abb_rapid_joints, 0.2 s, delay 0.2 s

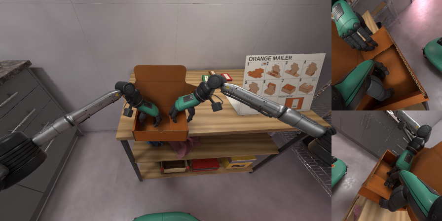R joints 65 46 -64 93 -84 65 132, 500 -106 851, 0 1 -100, 10 100 1, 42, tips 14 17 125, 21 73 126, 3 76 126, -12 73 121, -27 75 109. L joints 64 27 -64 79 -102 72 135, 523 44 802, -1 16 -99, -6 99 16, 40, tips 15 -19 125, 21 -75 125, 4 -74 125, -12 -75 122, -28 -76 109. Torso joints 233. Base. Head -4 38. Camera 142 -6 1286, 70 -5 -72, -7 -100 1
T_ROB_R: MoveAbsJ [65.3,45.8,-64.2,92.9,-84.5,65.5,131.9], vmax, fine, tool0;
T_ROB_R: g_MoveTo 42.0;
T_ROB_R: Set_thumb [14.4,17.5,124.6];
T_ROB_R: Set_index [20.7,73.1,125.6];
T_ROB_R: Set_middle [3.5,75.9,126.3];
T_ROB_R: Set_ring [-12.4,73.0,121.4];
T_ROB_R: Set_little [-27.4,75.4,109.2];
T_ROB_L: MoveAbsJ [64.1,26.7,-63.7,78.8,-101.8,72.2,135.1], vmax, fine, tool0;
T_ROB_L: g_MoveTo 40.1;
T_ROB_L: Set_thumb [15.2,-19.4,124.6];
T_ROB_L: Set_index [21.0,-74.7,125.1];
T_ROB_L: Set_middle [3.6,-74.2,125.3];
T_ROB_L: Set_ring [-12.2,-74.7,121.5];
T_ROB_L: Set_little [-27.5,-76.4,109.3];
Set_torso [233.1];
Set_base [0.0,0.0,0.0];
Set_head [-4.0,38.0];

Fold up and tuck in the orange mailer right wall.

T_ROB_R: MoveAbsJ [62.8,43.8,-65.2,88.3,-84.4,63.9,126.4], vmax, fine, tool0;
T_ROB_R: g_MoveTo 20.5;
T_ROB_R: Set_thumb [15.6,27.9,122.6];
T_ROB_R: Set_index [20.7,68.8,124.6];
T_ROB_R: Set_middle [4.5,72.9,125.3];
T_ROB_R: Set_ring [-12.4,68.0,121.4];
T_ROB_R: Set_little [-27.4,70.5,109.2];
T_ROB_L: MoveAbsJ [63.9,26.0,-64.6,77.6,-102.8,72.0,135.1], vmax, fine, tool0;
T_ROB_L: g_MoveTo 48.9;
T_ROB_L: Set_thumb [15.3,-19.9,124.6];
T_ROB_L: Set_index [21.3,-91.8,126.4];
T_ROB_L: Set_middle [3.5,-74.5,125.4];
T_ROB_L: Set_little [-27.6,-76.5,109.3];
